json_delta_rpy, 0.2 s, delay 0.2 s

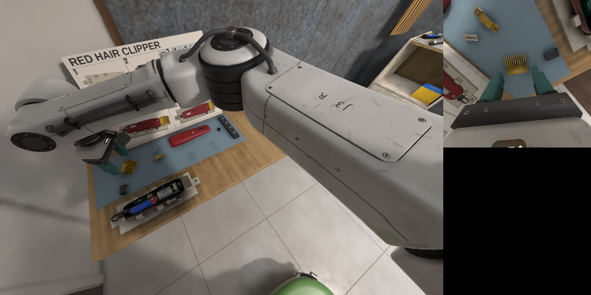R 863 332 895, 0 0 -100, -90 44 0, 59. Base. Head -28 54. Camera 506 161 1302, 51 -27 -81, -47 -88 0

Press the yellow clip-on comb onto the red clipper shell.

{"arm": {"position": {"x": 0.1, "y": 0.0, "z": -9.8}}}
